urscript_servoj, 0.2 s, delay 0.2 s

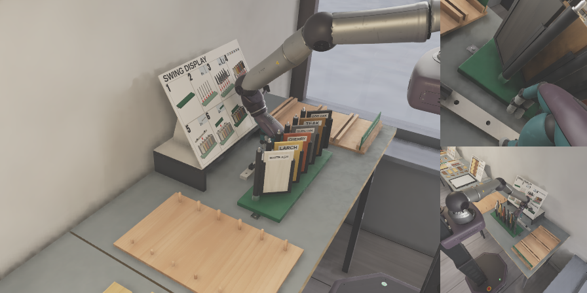R joints -17 101 -35 41 -139 -81 -11, 540 25 25, 5 1 -100, -100 -1 -5, 37, tips 15 20 124, 24 72 125, 6 73 125, -10 40 66, -21 39 60. Torso joints 956. Base. Camera 31 1121 773, 47 -71 -53, -83 -56 1
servoj([-0.2901, 1.7643, -0.6055, 0.7109, -2.4182, -1.4198, -0.1873])
rq_move(156)
set_thumb([0.015, 0.020, 0.124])
set_index([0.024, 0.072, 0.125])
set_middle([0.006, 0.073, 0.125])
set_ring([-0.010, 0.040, 0.066])
set_little([-0.021, 0.039, 0.060])
set_torso([0.956])
set_base([0.000, 0.000, 0.0000])

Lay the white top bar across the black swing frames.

servoj([-0.2773, 1.7725, -0.6115, 0.6692, -2.4212, -1.4449, -0.1731])
rq_move(158)
set_thumb([0.015, 0.021, 0.124])
set_index([0.024, 0.073, 0.125])
set_base([0.000, 0.000, -0.0002])
